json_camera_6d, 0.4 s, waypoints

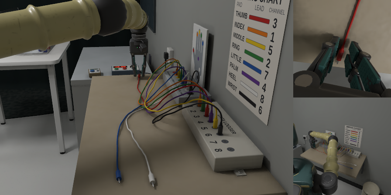R -34 -120 1300, 0 92 38, -100 0 0, 23. Base. Camera 1219, 0 -92 -38
{"arm": {"position": [-0.034, -0.120, 1.300], "rotation": [-0.004, 0.382, -0.924, -1.000, -0.002, 0.003], "gripper": 0.023}, "base": [0.000, 0.000, 0.000]}

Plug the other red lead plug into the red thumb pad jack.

{"arm": {"position": [-0.034, -0.107, 1.306], "rotation": [-0.004, 0.384, -0.924, -1.000, -0.001, 0.004], "gripper": 0.023}, "base": [0.000, 0.000, 0.000]}
